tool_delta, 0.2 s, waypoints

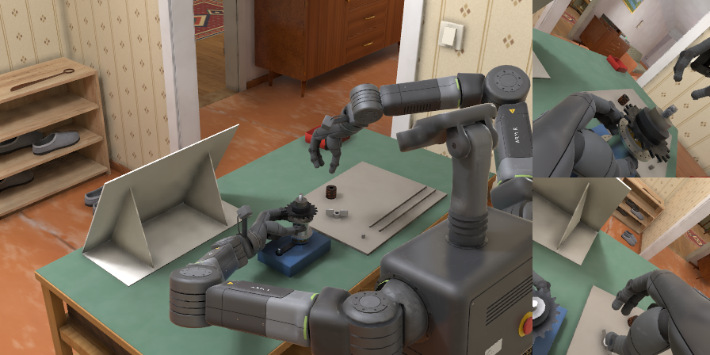R 147 785 1460, 0 100 -1, -63 0 78, 29, tips 15 25 125, 24 68 125, 7 69 125, -10 41 64, -22 40 57. L 76 903 1376, 95 15 26, 26 0 -97, 34, tips 15 -23 124, 24 -72 126, 6 -72 125, -10 -43 56, -22 -42 51. Base. Camera 991, 0 49 87, 100 0 0

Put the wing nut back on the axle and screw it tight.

R452512508500499512501t500500500i500500500m500500500r500500502l500500501 L502500500500500500485t507463485i498520494m499516494r500500500l501500500 B500500500
